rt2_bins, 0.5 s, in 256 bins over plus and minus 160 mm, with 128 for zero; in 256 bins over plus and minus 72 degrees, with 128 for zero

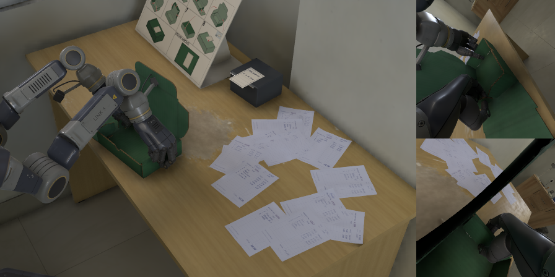R 542 -76 19, -9 4 -99, 42 -90 -8, 16, tips 16 31 123, 23 64 125, 5 60 123, -9 40 62, -21 39 56. L 531 111 14, 30 2 -95, -27 96 -7, 0, tips 15 -40 105, 19 -53 109, 7 -45 62, -10 -43 56, -22 -42 51. Base. Camera 65 -1042 1060, 41 62 -67, 84 -54 0

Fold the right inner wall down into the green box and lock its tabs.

0 128 125 128 141 131 127 255 128 130 128 127 126 127 128 126 128 127 128 125 128 128 126 128 128 128 128 128 128 255 128 128 128 128 128 128 128 128 128 128 128 128 128 128 128 128 128 128
